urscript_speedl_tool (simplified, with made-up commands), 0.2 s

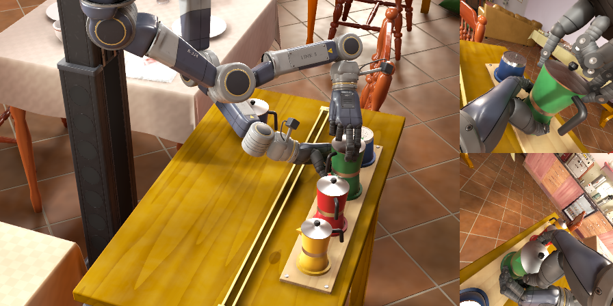R 290 1015 1437, -1 100 0, 1 0 -100, 73, tips 16 5 124, 24 93 126, 6 93 125, -10 43 56, -22 42 51. L 288 1112 1440, 66 48 -58, -66 0 -75, 73, tips 14 0 124, 24 -88 125, 7 -89 126, -10 -40 58, -22 -40 53. Base. Camera 1159, 0 59 81, 100 0 0

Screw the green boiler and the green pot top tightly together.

right: speedl(in_tool([0.000, 0.000, 0.000, 0.00, 0.00, 0.00]), a=5)
right: rq_move(102)
right: set_thumb([0.000, 0.000, 0.000])
right: set_index([0.000, 0.000, 0.000])
right: set_middle([0.000, 0.000, 0.000])
right: set_ring([0.000, 0.000, 0.000])
right: set_little([0.000, 0.000, 0.000])
left: speedl(in_tool([0.000, 0.000, 0.000, 0.00, 0.00, 0.00]), a=5)
left: rq_move(30)
left: set_thumb([0.000, 0.008, 0.000])
left: set_index([0.000, -0.034, 0.000])
left: set_middle([-0.005, -0.029, 0.000])
left: set_ring([0.003, 0.004, 0.023])
left: set_little([-0.004, 0.001, 0.018])
set_base([0.000, 0.000, 0.00])
